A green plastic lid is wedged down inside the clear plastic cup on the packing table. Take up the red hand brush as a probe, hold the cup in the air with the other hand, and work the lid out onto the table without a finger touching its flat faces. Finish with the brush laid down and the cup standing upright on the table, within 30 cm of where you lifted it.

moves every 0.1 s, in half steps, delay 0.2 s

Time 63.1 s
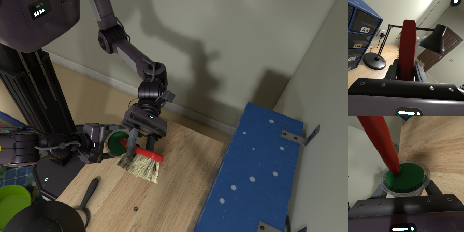C550 R470672364567556548487573433077e368586301 L488633325490506401417445505036e449637457

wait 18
L494502502
hold
hold
hold
hold
hold
hold
L497500502
hold
L495502503
hold
L494502502
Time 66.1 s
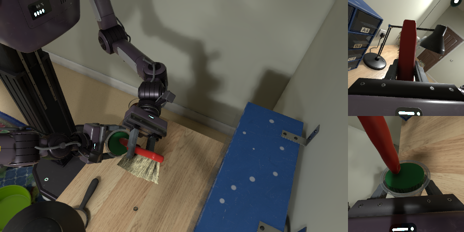C550 R470672364567556548487573433077e368586301 L488633324490506401417445505036e450637457

hold
hold
hold
L497500502
hold
hold
L495502503
hold
L494502502
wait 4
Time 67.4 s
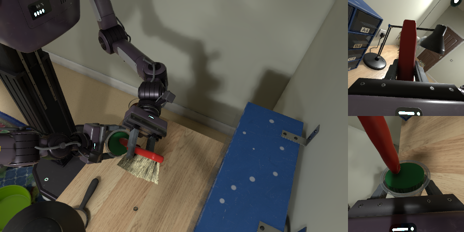C550 R470672364567556548487573433077e368586301 L488633324490506401417445505036e450637456

hold
hold
hold
hold
L497500502
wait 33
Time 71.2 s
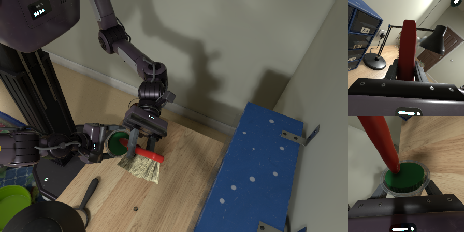C550 R470672364567556548487573433077e368586301 L488633324490506401417445505036e450637456

hold
hold
hold
hold
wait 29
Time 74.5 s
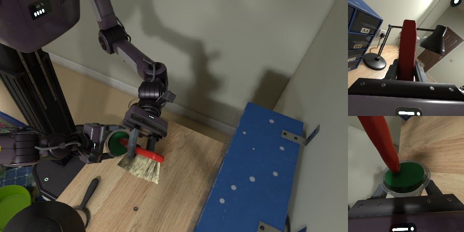C550 R470672364567556548487573433077e368586301 L488633324490506401417445505036e450637456

hold
L496502500
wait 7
L495500503
hold
hold
hold
hold
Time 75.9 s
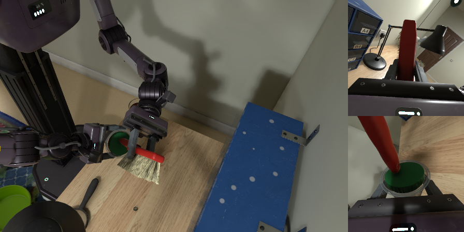C550 R470672364567556548487573433077e368586301 L488633324490506401417445505036e450636456

hold
hold
hold
L494502502
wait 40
L496500500
L494502502
hold
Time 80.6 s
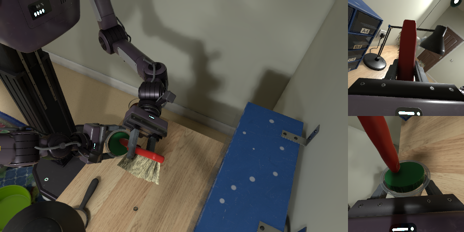C550 R470672364567556548487573433077e368586301 L488633324490506401417445505036e450636456

L495502503
hold
L497500502
hold
hold
L494502502
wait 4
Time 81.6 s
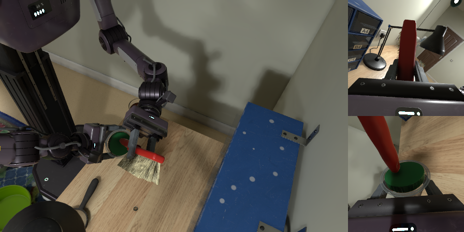C550 R470672364567556548487573433077e368586301 L488633324490506401417445505036e450636456

hold
hold
hold
hold
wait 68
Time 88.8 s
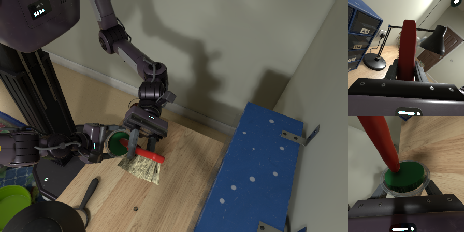C550 R470672364567556548487573433077e368586301 L488632324490506401417445505036e450636456

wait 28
R498502501504500502500 L502500503500498500500
R498506504510500505500 L509498503500494500500
R497510507518500510500 L520498506501488497500e505494485
R497514509523500514500 L530498507500482496500
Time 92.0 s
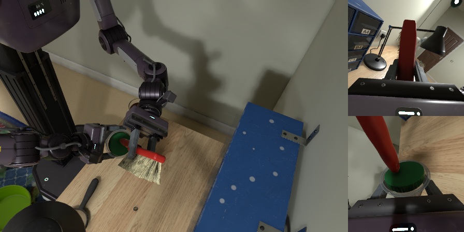C550 R470672364566555550485576436077e368587301 L490632324492506400417445504036e450636456

R496516512528500518500 L533506510499480498500
R497516509529500519500 L530512514499478498500
R498514508528500518500 L530514514500478496500
R498514508530500517500 L529516515500478496500
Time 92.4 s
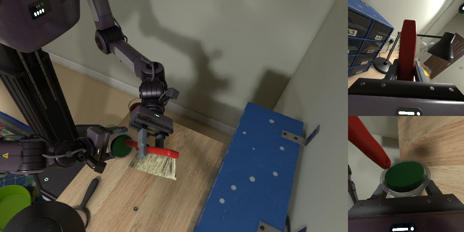C550 R470675366560552561475584453077e372589302 L497634326507505400416446491036e445638457

R499514510530500517500 L529518515501478497500
R498514508528500518500 L527520516501480497500
R500512507528502518500 L525520517500480496500
R502514506531502518500 L526524519500478496500
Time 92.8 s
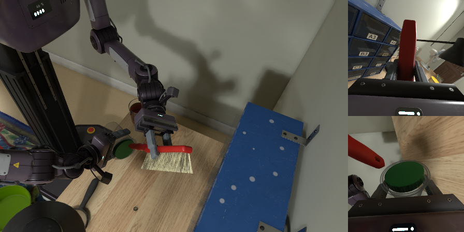C550 R471678368553545572463589472077e376593303 L504637329523505403417448478036e440639459

R500514504531500518500 L524526518499478498500
R500512504530500517500 L521524518499478498500e509498492
R500512504528500518500 L521524518501478497500e515496493
R500512504528502518500 L521528522501478497500e516496492
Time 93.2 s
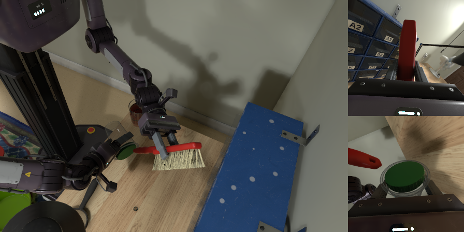C550 R472680369549534581451587494077e380599305 L511643333539504408421450464036e436640460

R502512503527502516500 L519528521501480497500e516498492
R502512503526500514500 L514526522500482496500e513498487
R503508501521500510500 L508520516500486496500
R498506501513500509500 L502514511500492500500
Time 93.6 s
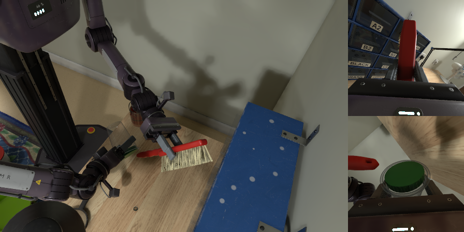C550 R473683370546522586440579512077e384605309 L516649338553503415427452453036e435640462

R497504502505500504500 L500506504500496500500
hold
hold
R497500499
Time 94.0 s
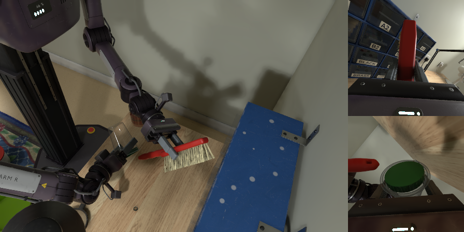C550 R473684370545518588437576516077e385607310 L516651339556503417428452450036e434640462

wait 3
L494500502
hold
hold
L498500501
hold
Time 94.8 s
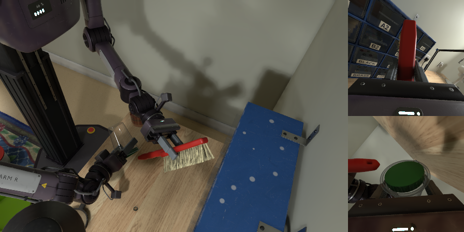C550 R473684370545518587437576516077e385607310 L516651339556503417428452450036e434640462

L496496505
L494488513
L492486517
L491490513
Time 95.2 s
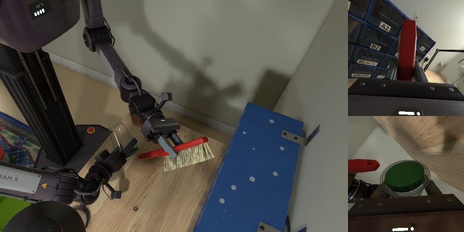C550 R473684370545518587437576516077e385607310 L516649340556503417428452450036e433640463

L491496508
L493498504
L492500503
L492502503
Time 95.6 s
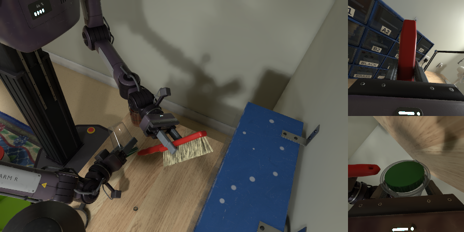C550 R473684370545518588437576516077e385607310 L515648342557502418428452450036e432641465

L491504501
L489506502
L489508502
L491508501
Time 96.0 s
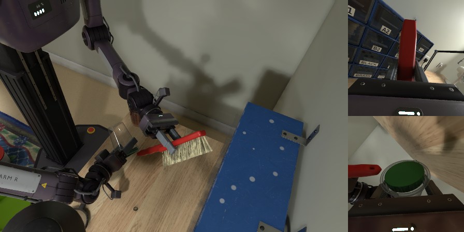C550 R473684370545518588437576516077e385607310 L514649342557502418428452450036e432641465

L491508501
L494506502
L496506500
L497506499
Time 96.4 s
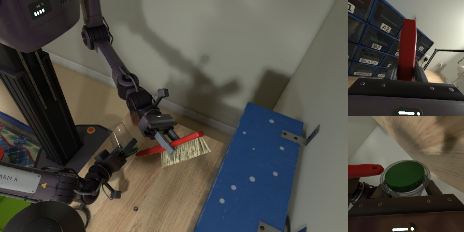C550 R473684370545519587437576516077e385607310 L514650342556502417428452450036e431641465

hold
L496502500
hold
hold
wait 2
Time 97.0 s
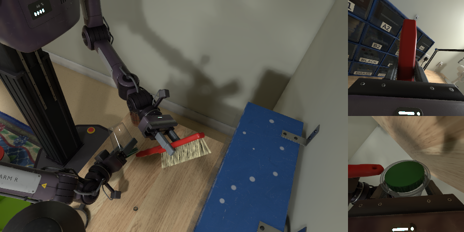C550 R473684370545519587437575517077e385607310 L514650342556503417428452450036e432641465

hold
hold
hold
hold
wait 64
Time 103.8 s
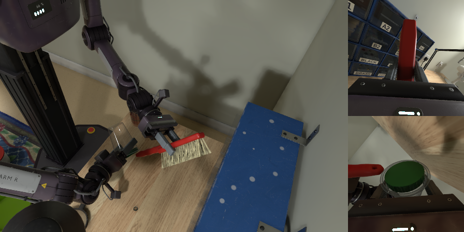C550 R473684370545519587437576517077e385607310 L514650342556503417428452450036e432641465

hold
hold
hold
hold
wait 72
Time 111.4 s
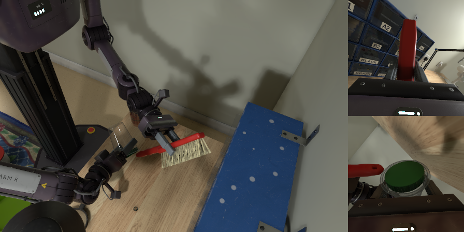C550 R473684370545518587437576517077e385607310 L514650342556503417428452450036e432641465

hold
hold
hold
hold
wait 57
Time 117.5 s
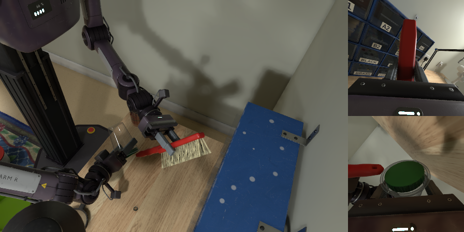C550 R473684370545518587437576517077e385607310 L514650342556503417428452450036e432641465

hold
hold
hold
hold
hold
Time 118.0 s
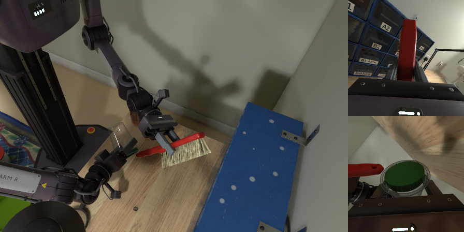C550 R473684370545518588437576516077e385607310 L514650342556503417428452450036e432641465

hold
hold
hold
hold
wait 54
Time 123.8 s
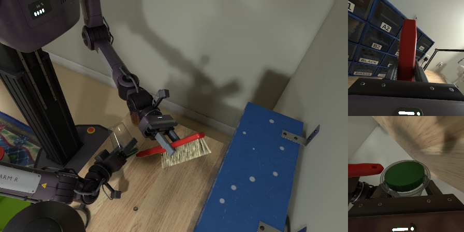C550 R473684370545518588437576516077e385607310 L514650342556503417428452450036e432641465

hold
hold
hold
hold
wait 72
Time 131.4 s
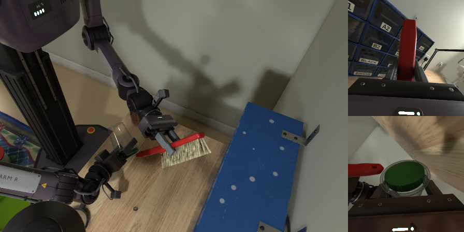C550 R473684370545518588437576516077e385607310 L514650342556503417428452450036e432641465

hold
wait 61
L496504500
L496506498
L498506497
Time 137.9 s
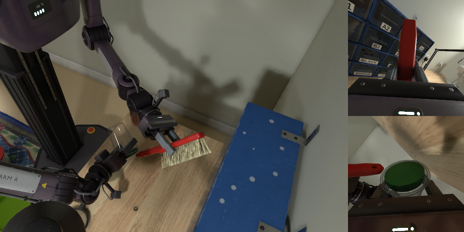C550 R473684370545518587437576516077e385607310 L514650342556503417428452450036e432641465

L498506497
L500506496
L500506496
L501506494
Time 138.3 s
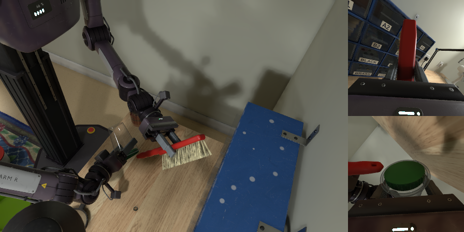C550 R473684370545518587437576517077e385607310 L515651340556503417428452450036e433640464

L503506493
L505504492
L508498490
R496502500500500500497 L509496492
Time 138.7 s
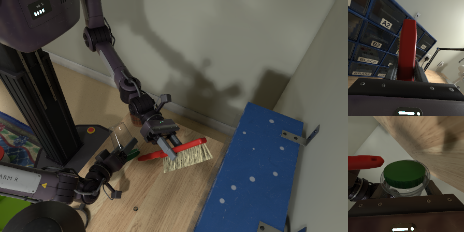C550 R474684370545518587437576516076e385607310 L516653339556503417428452450036e434640462

R496502500 L508494495
R496502500500500500497 L508492497e536492482
L506490498e539492487
R497500502500500500497 Le531494485
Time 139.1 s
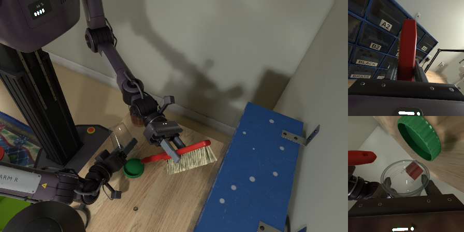C550 R473684370545518587437576516075e385607310 L519651337556503417428452450036e437640460

hold
R496500500500500500497
hold
R496502500500500500497
hold
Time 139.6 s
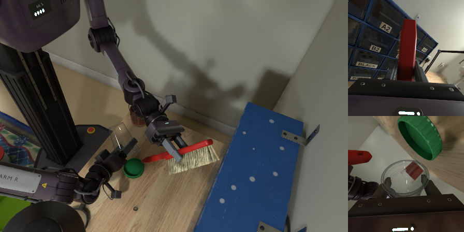C550 R473684370545518587437576516073e385607310 L519651337556503417428452450036e438640461

R497500499500500500497
hold
hold
R494500502495500496497 L498496504503500501500
R492498503490500492500 L501492509507498503500
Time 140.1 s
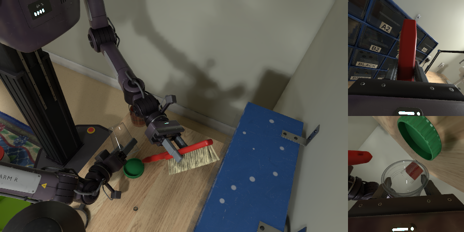C550 R473684370545518587437576517073e385607310 L519651337556503417428452450036e438640461

R488494503481500486500 L503486515510498505500
R485492503475500483500 L503482519513498506500
R484492501471500481500 L502480522515496505500
R485490503471498481500 L504480524516496506500
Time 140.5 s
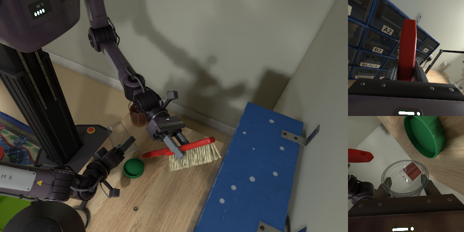C550 R472682370547526584444583506072e382603307 L521648340557511419431453445036e438640463

R484492501471498481500e504476488 L501482523515498509500
R486492497471500481500 L502486525517496508500
R486492497471500481500 L497492525517496508500
R483494496470498479500 L493496526517498508500
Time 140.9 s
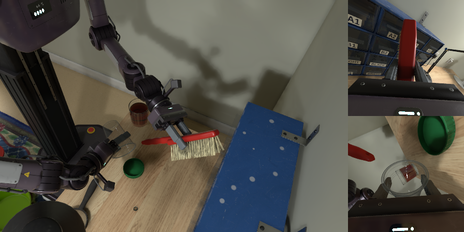C550 R469680370551537578457589486072e378596304 L522644345558525422435456438036e439640465

R483496492470498479500 L490502528519496507500e528496499
R485496491471500481497 L485508529520496509500e537496505
R485496488471500481500 L483514530520496509500e533496503
R485496488471500481500 L480516532520496509500e533494503
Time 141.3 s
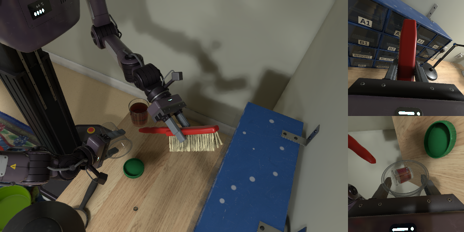C550 R466679369557546568471589465072e373592302 L520645351558540428440462430036e441640469

R484498486471500481500 L478518533523496509500e537492505
R484498486471498481500 L478520533523496509500e533492500
R484498486471498481500 L478520533521496510500e531492499
R484498486470500479500 L478520533521496510500e532492498
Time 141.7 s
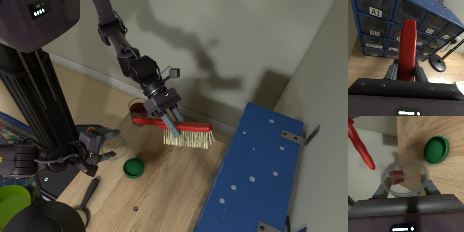C550 R463678365565552556486580442072e368588302 L515650359555557439445470422036e447639474

R486498485470500479500 L479520530522496508500
R487498487471498481500 L477524527522496508500
R488498489471498481500 L478528521520496509500
R490500488470500479500 L479534519520496509500
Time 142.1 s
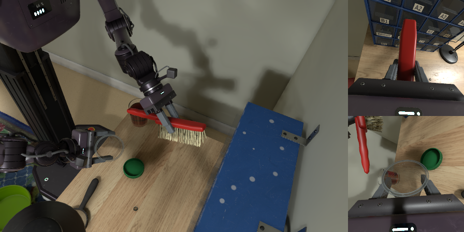C550 R461677363571553546496568427072e364586302 L512654366553568450449478417036e453637478

R490502492471500478500 L479538516517496508500
R494502494473500480500 L479542511517498508500
R497504495471500481500 L480548506517498508500
R498506497470498479500 L481554500516496506500
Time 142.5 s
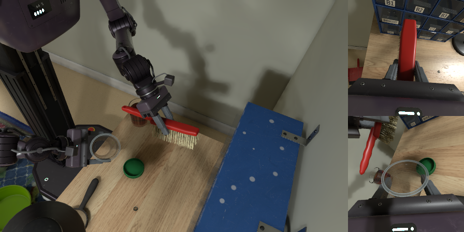C550 R460677360579550534506550413072e362588303 L508663369549578461452487413036e456636477

R498508497470498479500 L482556498516496506500
R499506498471500481500 L482556498514498507500
R498506497471500481500 L482558498513498506500
R498510497471500481500 L483558499512498504500
